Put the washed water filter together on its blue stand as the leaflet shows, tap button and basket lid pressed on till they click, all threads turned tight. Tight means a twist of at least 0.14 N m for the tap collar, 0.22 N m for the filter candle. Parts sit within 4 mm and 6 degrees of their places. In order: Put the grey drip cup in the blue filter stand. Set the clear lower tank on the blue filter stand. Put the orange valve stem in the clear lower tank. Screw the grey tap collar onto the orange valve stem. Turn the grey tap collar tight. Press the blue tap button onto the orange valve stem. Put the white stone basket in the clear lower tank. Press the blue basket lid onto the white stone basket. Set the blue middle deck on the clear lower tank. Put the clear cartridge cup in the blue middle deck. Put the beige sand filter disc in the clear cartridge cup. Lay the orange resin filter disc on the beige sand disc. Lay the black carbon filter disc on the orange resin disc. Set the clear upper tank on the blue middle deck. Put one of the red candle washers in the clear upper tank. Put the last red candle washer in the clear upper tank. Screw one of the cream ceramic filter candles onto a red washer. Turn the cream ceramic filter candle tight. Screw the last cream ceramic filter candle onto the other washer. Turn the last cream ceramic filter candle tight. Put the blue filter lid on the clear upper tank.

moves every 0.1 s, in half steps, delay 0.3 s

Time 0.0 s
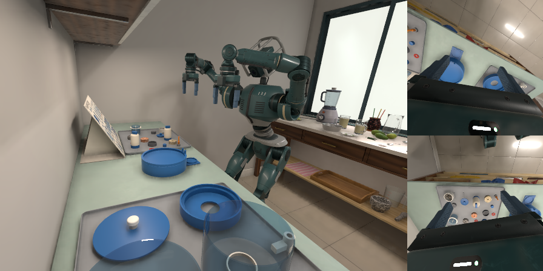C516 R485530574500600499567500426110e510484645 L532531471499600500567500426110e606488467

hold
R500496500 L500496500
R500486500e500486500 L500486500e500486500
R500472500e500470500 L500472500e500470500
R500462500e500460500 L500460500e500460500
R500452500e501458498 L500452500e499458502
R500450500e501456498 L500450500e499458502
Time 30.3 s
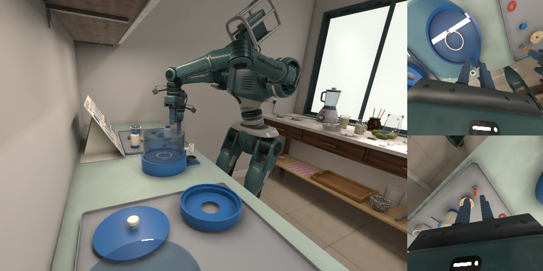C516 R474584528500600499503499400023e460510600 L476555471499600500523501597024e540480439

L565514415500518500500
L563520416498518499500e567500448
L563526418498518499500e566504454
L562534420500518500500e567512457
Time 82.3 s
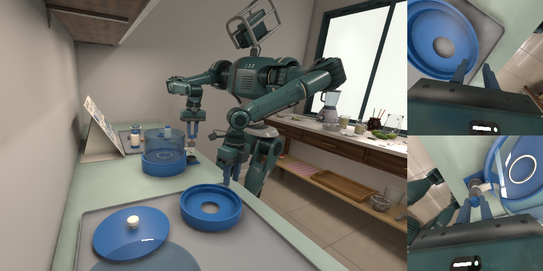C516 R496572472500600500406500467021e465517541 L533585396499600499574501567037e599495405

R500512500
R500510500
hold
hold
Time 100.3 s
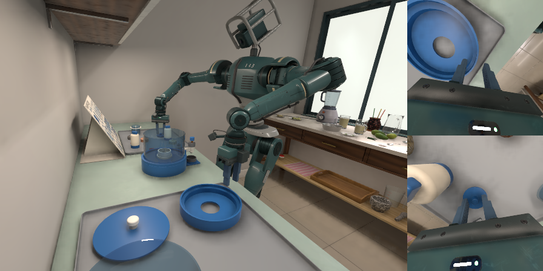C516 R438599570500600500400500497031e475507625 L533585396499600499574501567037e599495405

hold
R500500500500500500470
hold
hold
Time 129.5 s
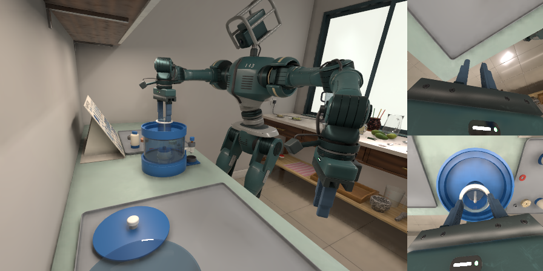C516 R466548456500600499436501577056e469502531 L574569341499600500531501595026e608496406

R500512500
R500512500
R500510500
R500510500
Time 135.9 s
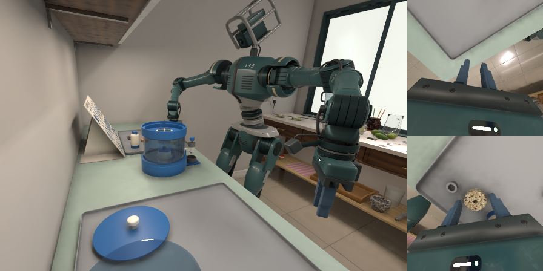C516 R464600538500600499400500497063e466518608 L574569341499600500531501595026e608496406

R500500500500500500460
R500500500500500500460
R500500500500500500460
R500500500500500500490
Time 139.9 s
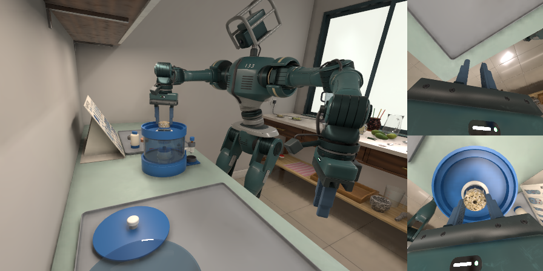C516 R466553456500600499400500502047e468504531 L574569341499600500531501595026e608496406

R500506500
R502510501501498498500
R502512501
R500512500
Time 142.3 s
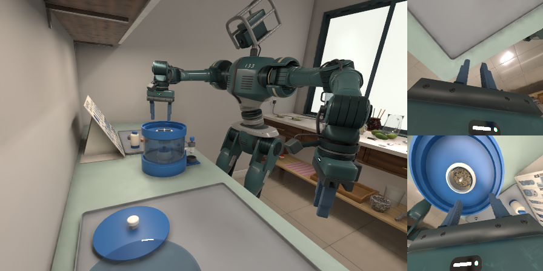C516 R459550469499600498400499503062e462503542 L574569341499600500531501595026e608496406

R455532585503504499500
R456542581500504500500
R457548577500504500500
R457548577501504498500
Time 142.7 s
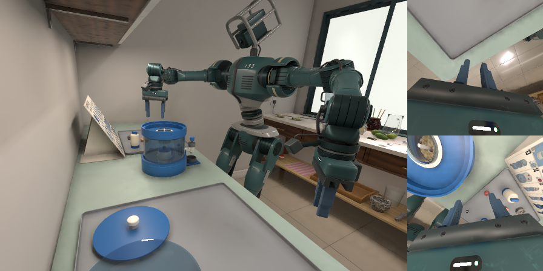C516 R448553489499600499400499506062e456505562 L574569341499600500531501595026e608496406

R457550577500504500500
R457550577500504500500
R459550578
R457552577502504501500
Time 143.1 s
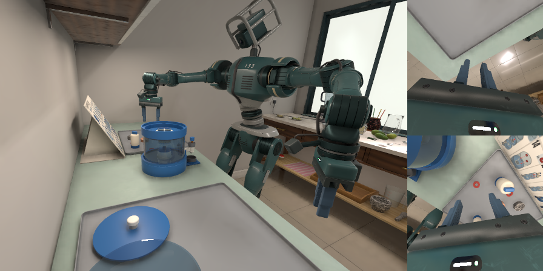C516 R437565508499600499400499509062e456509582 L574569341499600500531501595026e608496406

R458556575502504501500
R461556570500504500500
R462556568
R467552560500502500500
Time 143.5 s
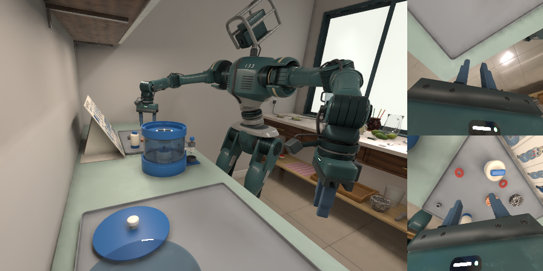C516 R429575523499600499401499512062e458512591 L574569341499600500531501595026e608496406

R474544547500502500500
R483534532499502502500
R490528518
R496520507
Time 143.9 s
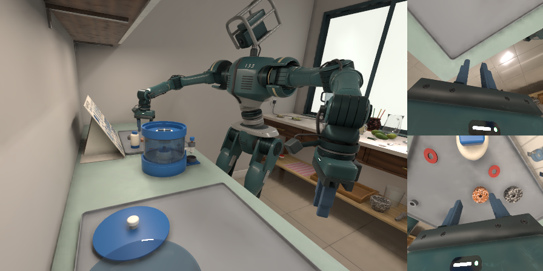C516 R421587537500600499401500514062e461514599 L574569341499600500531501595026e608496406

R499512502
R500508500
hold
hold
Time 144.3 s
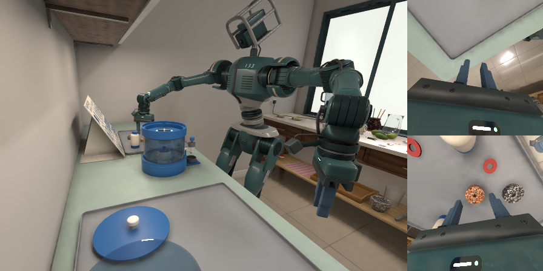C516 R419593541499600499401499515062e462516600 L574569341499600500531501595026e608496406

hold
hold
hold
R500518500501500498500e498500492
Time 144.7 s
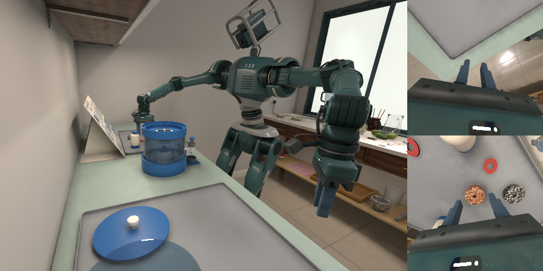C516 R419594541499600499401499515062e462517600 L574569341499600500531501595026e608496406

R501534498
R501532498
R500522500
R499510502
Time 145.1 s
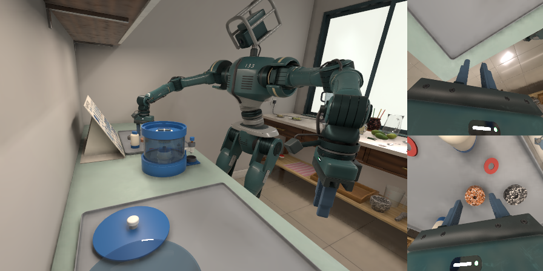C516 R419596541499600499401500515062e461517599 L574569341499600500531501595026e608496406

hold
R500500500
R500500500500500500460
R500500500500500500460
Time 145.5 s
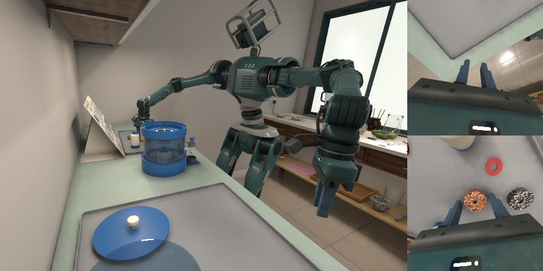C516 R420600541500600499401500515062e461518598 L574569341499600500531501595026e608496406

R500500500500500500460
R501500498500500500460
R500500500500500500490
R500500500498500499490
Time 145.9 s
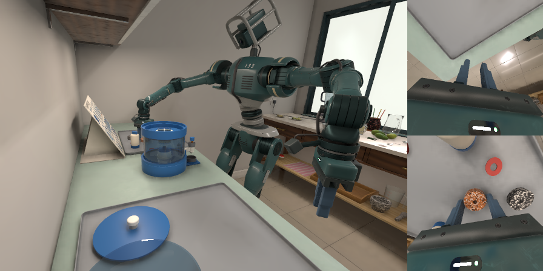C516 R420600541499600500401500515048e461519598 L574569341499600500531501595026e608496406

R500500500500500500490
hold
hold
hold
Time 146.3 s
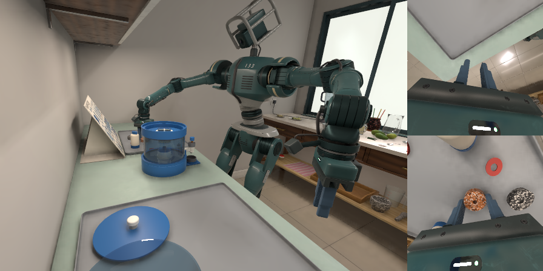C516 R420600541500600499401500515048e461519598 L574569341499600500531501595026e608496406

hold
R501480498
R503456495
R511442476
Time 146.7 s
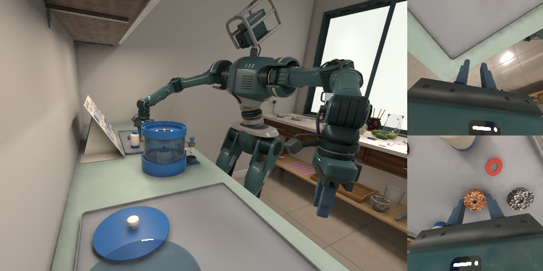C516 R420600541499600500401500514048e461519598 L574569341499600500531501595026e608496406

R525436454499502497500
R534434439
R536434431
R538434427
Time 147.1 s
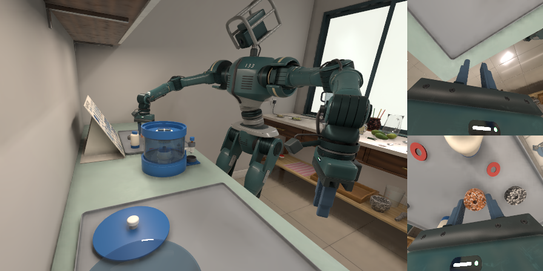C516 R422589535500600499401500515048e461515598 L574569341499600500531501595026e608496406

R541436426
R542438425500502500500
R542440425
R542442425
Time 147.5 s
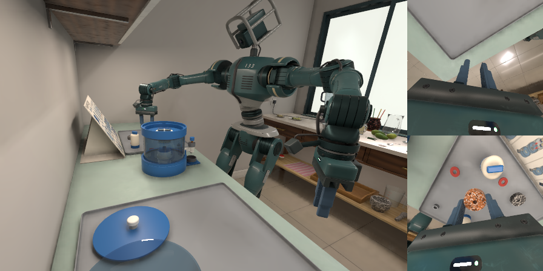C516 R430576522500600499401500515048e458512593 L574569341499600500531501595026e608496406

R542442425
R540442424e496476434
R541442422500502500500e499474431
R544448421e504476427
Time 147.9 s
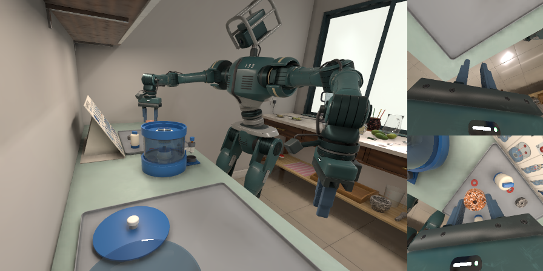C516 R440561503500600499401501516048e456508577 L574569341499600500531501595026e608496406

R544456417
R546472413
R549488411498502499500
R549498411
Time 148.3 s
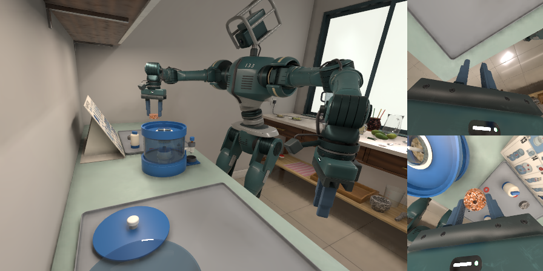C516 R450549485501600499401501517048e456503560 L574569341499600500531501595026e608496406

R546502413499502502500
R539506426
R531510444
R519514465
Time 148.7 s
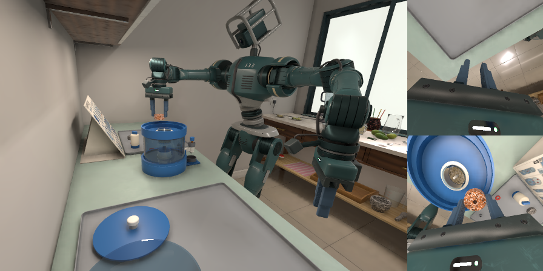C516 R460548468501600499402501518048e461502545 L574569341499600500531501595026e608496406

R511518481500500500500
R505516491
R501510498
hold
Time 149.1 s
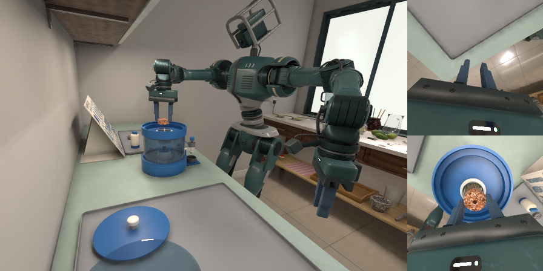C516 R466551456501600499402501519048e468502532 L574569341499600500531501595026e608496406

hold
hold
hold
hold
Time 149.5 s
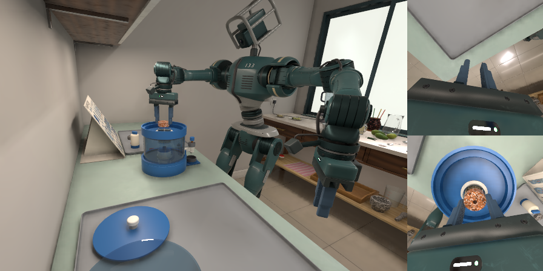C516 R466552456501600499402501519048e468503531 L574569341499600500531501595026e608496406

R501502498
R503506499
R503510499
R503510499502500501500
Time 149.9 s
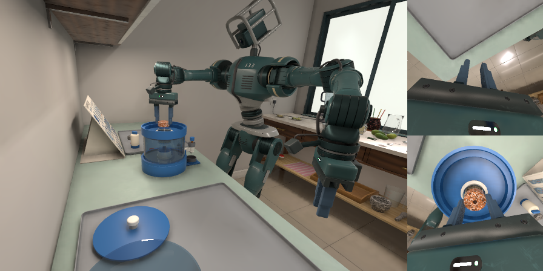C516 R466552456501600499402501519048e468503531 L574569341499600500531501595026e608496406

R503510499
R502510501
R499510502
R499508502
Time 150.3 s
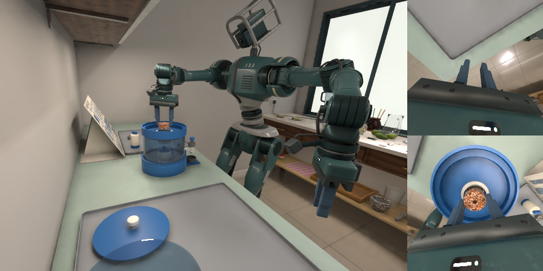C516 R467554456500600500402500519048e469504531 L574569341499600500531501595026e608496406

R500508500
R500510500
R500508500
hold
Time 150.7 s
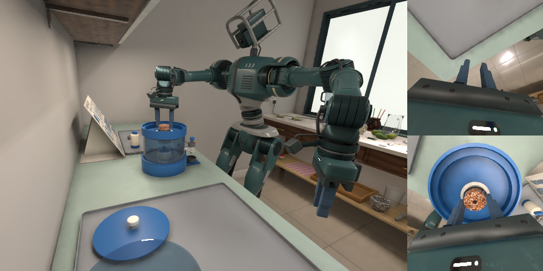C516 R467556456500600500402500519048e469505531 L574569341499600500531501595026e608496406

hold
R500500500499500502514
hold
hold
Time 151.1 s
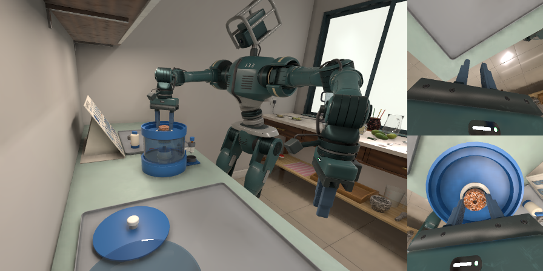C516 R467558456500600500402500519048e469505531 L574569341499600500531501595026e608496406

hold
R500496500
R494482506
R487468516
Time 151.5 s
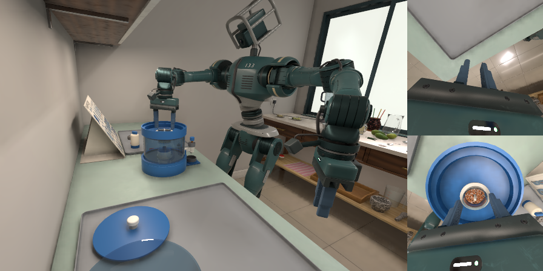C516 R467558456499600500402499519062e468505531 L574569341499600500531501595026e608496406

R472470539498502499500
R454480562
R441488577498502499500
R438496583500504500500
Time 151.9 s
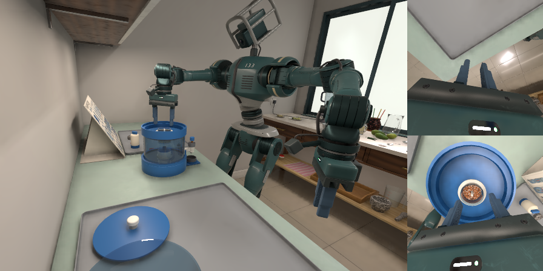C516 R465553458499600499402499519062e467504533 L574569341499600500531501595026e608496406

R437504584
R438510583501502498500
R439524581501504498500
R440536579
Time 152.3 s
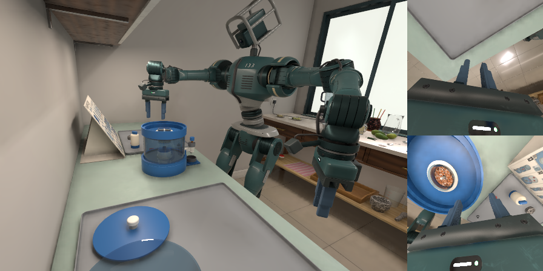C516 R450551478499600498402500521062e458503554 L574569341499600500531501595026e608496406

R441542577502504501500
R444544576
R445544575500502500500
R442546576500504500500
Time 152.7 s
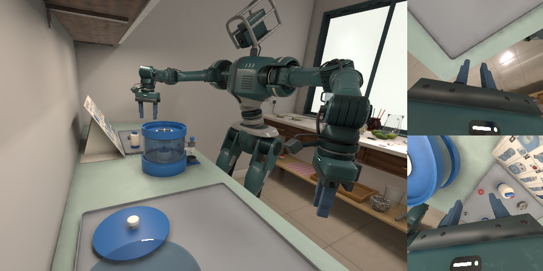C516 R438557494500600498403500523062e456505566 L574569341499600500531501595026e608496406

R442544576
R442544576500504500500
R443546574
R442546576500504500500
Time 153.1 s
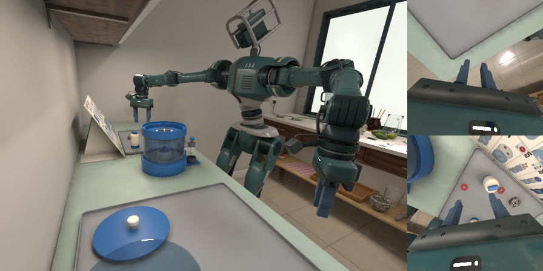C516 R424568513500600499403500526062e456509581 L574569341499600500531501595026e608496406

R444546576
R445546575499502502500
R446548573499504502500
R448546569
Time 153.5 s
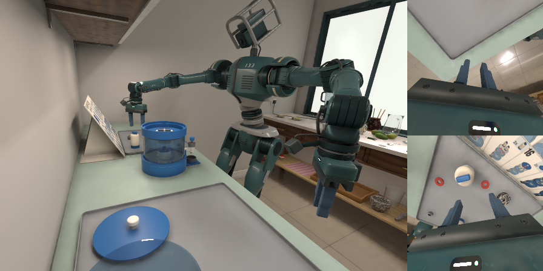C516 R411578530500600499404501529062e458512588 L574569341499600500531501595026e608496406

R455540557502502501500
R466532545502502501500
R478526527
R488522514
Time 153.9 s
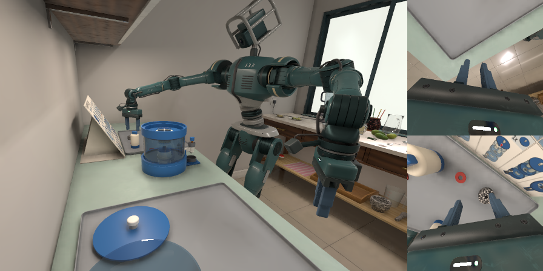C516 R400588544500600498405500531062e458515590 L574569341499600500531501595026e608496406

R495516504
R498510499
R500506500
hold
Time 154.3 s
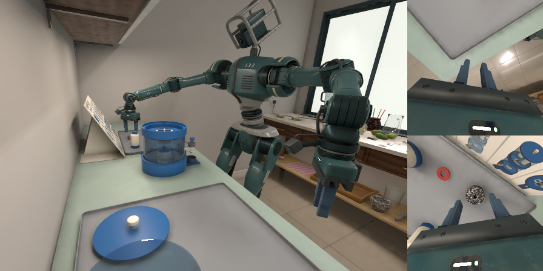C516 R396593549500600499405500531062e459518587 L574569341499600500531501595026e608496406

hold
hold
hold
R502516501
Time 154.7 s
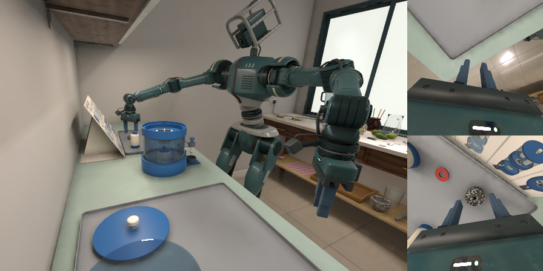C516 R396594549499600499405500531062e459518586 L574569341499600500531501595026e608496406

R503530504
R502530501
R500520500
R500510500
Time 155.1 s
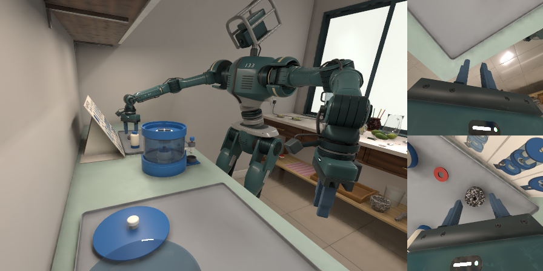C516 R396597549499600499405500531062e459519586 L574569341499600500531501595026e608496406

hold
hold
R501500498500500500460
R500500500500502500460
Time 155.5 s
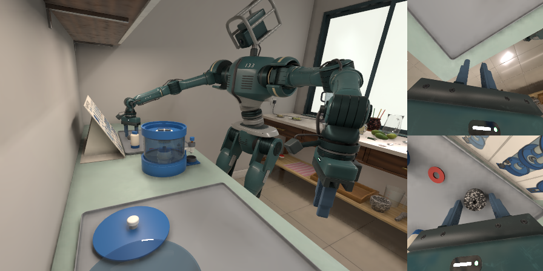C516 R396600550499600499405500531062e459521584 L574569341499600500531501595026e608496406

R500500500500500500460
R500500500500500500460
R500500500500500500490
R500500500500500500490
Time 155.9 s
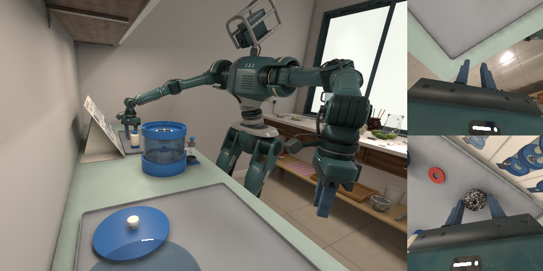C516 R396600550499600499405500532048e459521584 L574569341499600500531501595026e608496406

R500500500500500500490
hold
hold
hold
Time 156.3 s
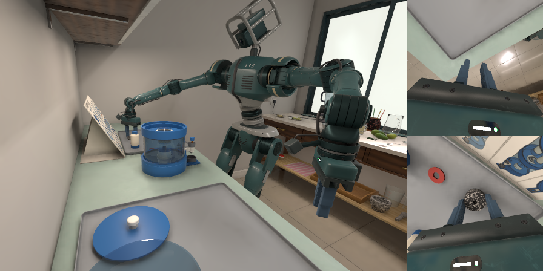C516 R396600550499600499405500532047e459521584 L574569341499600500531501595026e608496406

hold
R501478498
R506456494
R520440477
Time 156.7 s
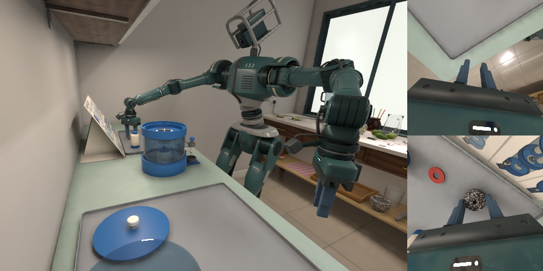C516 R396600550499600499405500532047e459521584 L574569341499600500531501595026e608496406

R534434455500498500500
R544432442
R548434433499498497500
R552436431499496497500
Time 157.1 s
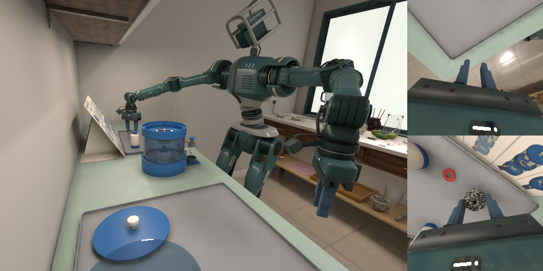C516 R400590545499600499405499531047e459517589 L574569341499600500531501595026e608496406

R553438429
R555444425500498500500
R557452422500496500500e491480467
R560458421
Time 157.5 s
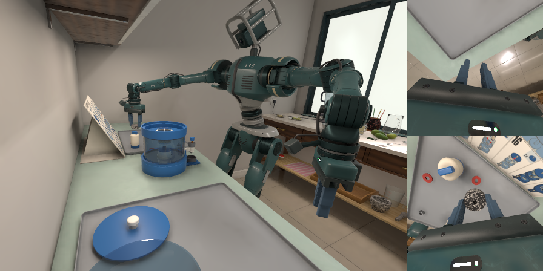C516 R411576531500600499404500529047e458512590 L574569341499600500531501595026e608496406

R560458421501496498500
R561456419
R561458419500496500500
R558458420
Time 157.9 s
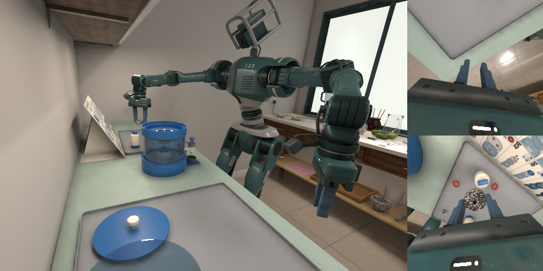C516 R425564511500600499404500526047e456508581 L574569341499600500531501595026e608496406

R560458421500496500500
R561458419498496499500
R561464419498496499500
R560474417500496500500
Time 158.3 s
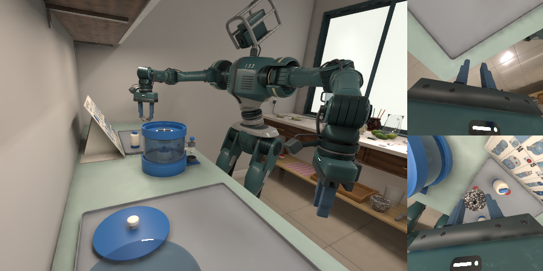C516 R437555496500600499403500524047e455505571 L574569341499600500531501595026e608496406

R564486414500496500500
R564496414
R562502417500498500500
R553506429500496500500
